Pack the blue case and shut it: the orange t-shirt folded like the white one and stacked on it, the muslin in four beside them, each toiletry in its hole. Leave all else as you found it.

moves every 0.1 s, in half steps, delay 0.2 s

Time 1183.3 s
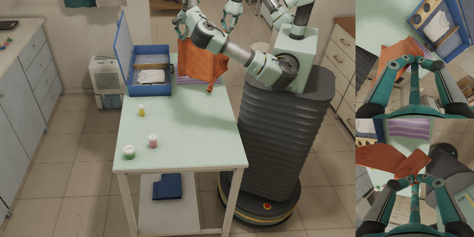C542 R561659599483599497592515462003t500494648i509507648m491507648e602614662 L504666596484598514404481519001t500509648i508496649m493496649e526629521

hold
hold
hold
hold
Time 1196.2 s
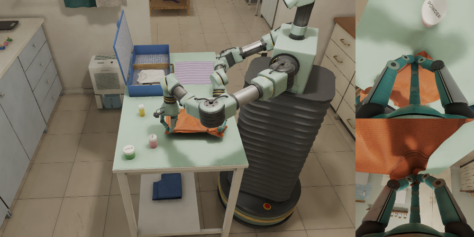C542 R547736497499574432592474471003t500494648i509507648m491507648e566703603 L489737497499598482402502521001t500509648i508496649m493496649e532672451

R499494535507500500500 L500496519484500499500
R501498536507498500500 L501500522482500498500
R500500538507498500500 L501502522482500498500
R500504538509500501500 L501504524481500500500
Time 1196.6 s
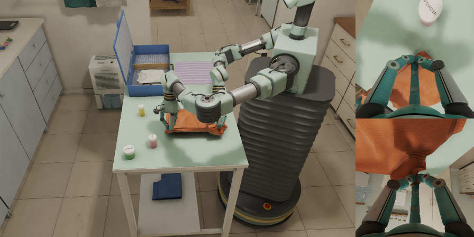C542 R547734501499576435592476470003t500494648i509507648m491507648e564700607 L489737499499597474402504520001t500509648i508496649m493496649e528671456

R502508539509500501500 L501506524481500500500
R503510537509500501500 L501508524481500500500
R501512536507500500500 L502510523481500500500
R499512535507500500500 L501510522484500499500
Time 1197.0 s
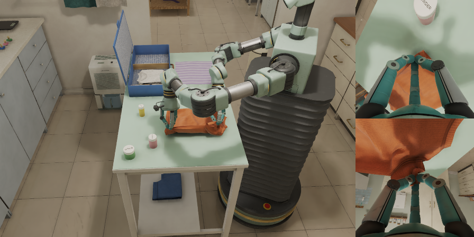C542 R546735507499579439592477469003t500494648i509507648m491507648e564698611 L488738503499593465402507520001t500509648i508496649m493496649e524671464

R500514533506500501500 L502510520486500500500
R500514531508500503500 L501510517488500500500
R502516527506500501500 L502512515488500500500
R502518523507500500500 L503514514491500499500
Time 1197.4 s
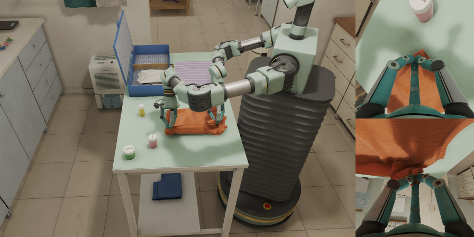C542 R546738513499582442592478468003t500494648i509507648m491507648e564697615 L488740506500590456402509519001t500509648i508496649m493496649e521671472

R502520523507500500500 L503516514493500500500
R502520520 L503514511493500500500
R503518518504500500500e507516507 L501514510
R502518515504500500500 L502512508496500500500
